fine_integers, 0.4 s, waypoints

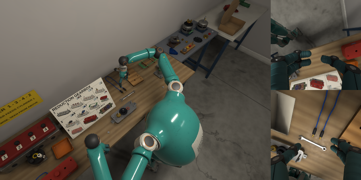R 507 -181 134, 0 9 -100, 14 -99 -9, 80, tips 0 -49 146, 12 48 147, -12 48 147. L 297 397 198, -1 0 -100, 62 78 -1, 22, tips 0 20 129, 12 -19 130, -12 -19 130. Base. Camera 10 514 1195, 28 -52 -81, -87 -50 2
50732,-18091,13433,-30398,-2134,-41,7965,0,-4890,14552,1152,4778,14656,-1151,4791,14682,29701,39728,19847,-10361,-29602,96,2192,0,2039,12937,1152,-1865,13045,-1151,-1861,13045,0,0,0

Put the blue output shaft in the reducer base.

55269,-25499,13450,-29921,7299,-247,7979,0,-4893,14507,1152,4766,14658,-1151,4828,14681,29742,39730,19832,-10394,-29595,60,2222,0,1962,12901,1151,-1874,13047,-1151,-1812,13032,-1,-7,-1
